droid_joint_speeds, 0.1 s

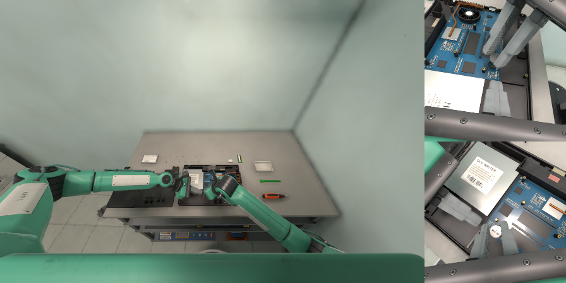R joints 14 17 -50 110 -163 73 10, 471 20 55, 37 37 -85, 71 -71 0, 19. L joints 60 43 -107 98 116 -19 108, 464 69 28, 1 -77 -64, -100 -1 -1, 0. Torso joints 767. Base. Head 0 46. Camera 132 1 760, 70 0 -72, 0 -100 0

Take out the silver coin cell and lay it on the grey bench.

[0.03, -0.01, 0.00, 0.06, 0.01, 0.09, 0.02, 0.85, 0.08, 0.03, -0.03, 0.06, -0.03, -0.01, 0.07, 1.00, 0.000, 0.000, 0.000, 0.00, 0.00, 0.00]
